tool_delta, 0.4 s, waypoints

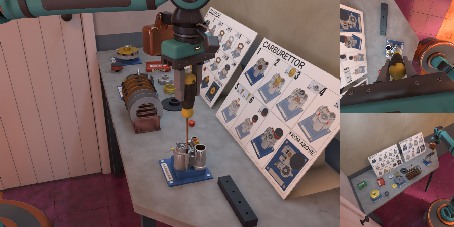R 37 323 652, 0 100 0, -78 -1 -62, 33. Camera 581, 0 50 87, 100 0 0

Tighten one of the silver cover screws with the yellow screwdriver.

R496498502500500604490
